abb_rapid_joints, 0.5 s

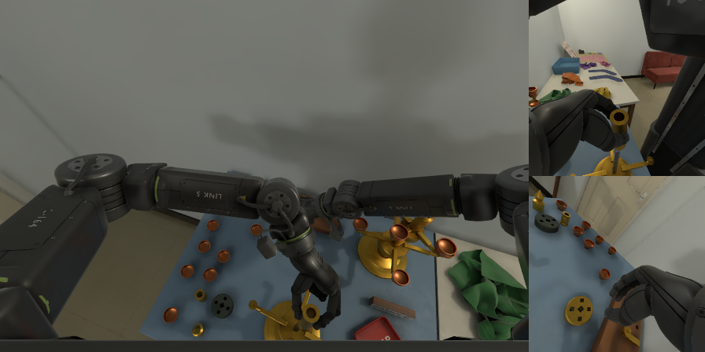R joints 68 41 -117 95 -109 16 172, 432 -101 122, 0 0 -100, 34 94 0, 18, tips 13 24 104, 20 54 105, 5 54 105, -9 34 56, -18 33 50. L joints 64 16 -93 114 -70 61 172, 175 -75 322, -65 22 -72, 31 95 1, 18, tips 12 -23 104, 19 -53 105, 6 -55 105, -8 -36 47, -19 -35 43. Torso joints 930. Base. Head 0 54. Camera 127 -1 790, 58 0 -81, 0 -100 0
T_ROB_R: MoveAbsJ [68.3,41.0,-116.5,95.5,-109.3,16.2,172.1], vmax, fine, tool0;
T_ROB_R: g_MoveTo 17.9;
T_ROB_R: Set_thumb [12.5,24.0,104.5];
T_ROB_R: Set_index [19.9,54.5,105.3];
T_ROB_R: Set_middle [5.4,54.5,105.3];
T_ROB_R: Set_ring [-8.6,34.2,55.5];
T_ROB_R: Set_little [-17.7,32.9,49.6];
T_ROB_L: MoveAbsJ [63.6,16.5,-93.5,113.9,-70.0,60.7,172.3], vmax, fine, tool0;
T_ROB_L: g_MoveTo 18.1;
T_ROB_L: Set_thumb [12.2,-23.2,104.1];
T_ROB_L: Set_index [19.4,-52.7,104.7];
T_ROB_L: Set_middle [5.6,-55.2,104.9];
T_ROB_L: Set_ring [-8.2,-35.5,46.7];
T_ROB_L: Set_little [-18.5,-35.5,42.6];
Set_torso [930.0];
Set_base [0.0,0.0,0.0];
Set_head [0.0,54.4];

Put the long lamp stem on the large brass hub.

T_ROB_R: MoveAbsJ [68.2,40.9,-116.5,95.5,-109.4,16.2,172.1], vmax, fine, tool0;
T_ROB_R: Set_thumb [12.6,23.7,104.5];
T_ROB_R: Set_index [19.8,54.5,105.3];
T_ROB_R: Set_little [-18.2,33.0,48.8];
T_ROB_L: MoveAbsJ [71.6,15.3,-101.5,116.3,-70.3,52.2,172.4], vmax, fine, tool0;
T_ROB_L: g_MoveTo 3.2;
T_ROB_L: Set_thumb [14.3,-43.7,97.2];
T_ROB_L: Set_index [18.1,-43.9,102.0];
T_ROB_L: Set_middle [5.1,-44.3,100.0];
T_ROB_L: Set_ring [-8.2,-35.7,46.6];
T_ROB_L: Set_little [-18.3,-35.5,42.5];
Set_head [0.2,54.4];
